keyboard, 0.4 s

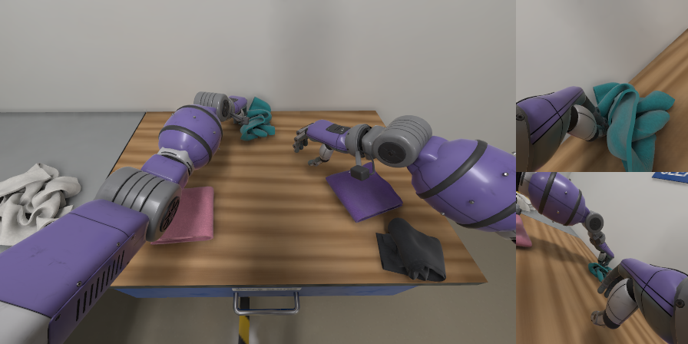R 123 380 378, -22 94 26, -61 -34 71, 34, tips 15 23 124, 21 71 125, 4 72 125, -12 72 122. L -54 438 594, 9 95 28, -27 30 -92, 0, tips 14 -45 124, 22 -48 125, 5 -47 125, -12 -47 122. Base. Head 0 50. Camera 1253, 0 77 64, 100 0 0

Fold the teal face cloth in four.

L> a4 r5 s3 thumb -2 20 9 index 2 -16 6 middle -1 -13 4 ring 0 -7 0
